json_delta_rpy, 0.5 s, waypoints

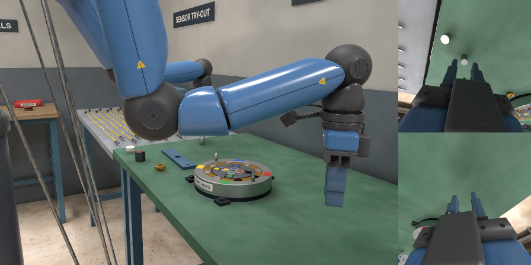R 413 -389 947, 0 0 -100, -78 -63 0, 31. L 580 291 921, 0 -1 -100, 15 -99 1, 34. Base. Camera -86 -719 1188, 53 82 -23, 84 -54 0

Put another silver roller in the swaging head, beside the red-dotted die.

{"right": {"position": {"x": 0.0, "y": 0.1, "z": 0.1}}, "left": {"position": {"x": 0.1, "y": -0.6, "z": -17.8}, "rotation": {"roll": 0.1, "pitch": -0.1, "yaw": 0.1}}}
